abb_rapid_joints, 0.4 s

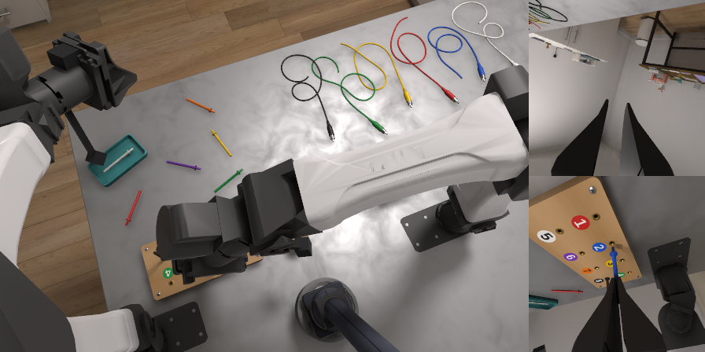R joints 80 20 93 37 90 0, 135 139 81, 8 50 -86, -98 17 1, 4. L joints 1 -3 122 1 45 -18, 462 181 159, 60 -72 -36, 75 66 -8, 20. Camera 29 104 667, 34 -14 -93, -36 -93 1
T_ROB_R: MoveAbsJ [80.2,19.9,92.8,36.7,89.8,0.3], vmax, fine, tool0;
T_ROB_R: g_MoveTo 3.7;
T_ROB_L: MoveAbsJ [1.2,-2.7,122.4,1.1,45.2,-17.6], vmax, fine, tool0;
T_ROB_L: g_MoveTo 19.7;

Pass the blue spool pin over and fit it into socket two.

T_ROB_R: MoveAbsJ [80.2,20.6,93.6,35.6,90.0,0.2], vmax, fine, tool0;
T_ROB_R: g_MoveTo 0.0;
T_ROB_L: g_MoveTo 19.5;
